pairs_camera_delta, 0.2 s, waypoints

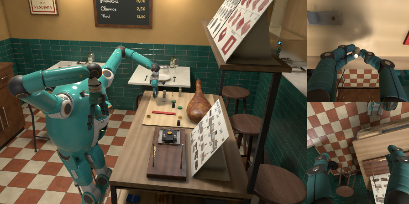R -259 81 1175, -1 91 42, 31 -39 86, 126, tips 0 -75 146, 12 74 147, -12 74 147. L 11 -49 2021, -1 91 42, -16 41 -90, 8, tips 0 12 145, 12 -13 147, -12 -13 146. Base. Camera 1767, 1 -91 -42

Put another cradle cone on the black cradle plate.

R: position x=+0 y=+0 z=+0 | L: position x=+12 y=+19 z=-60 rotation rx=-0.4 ry=+1.2 rz=+0.9 grip=-8 thumb thumb_x=+0 thumb_y=-12 thumb_z=-5 index index_x=+0 index_y=+11 index_z=-4 middle middle_x=+0 middle_y=+9 middle_z=-3 | base forward=+0 left=+0 turn_left=+0.0
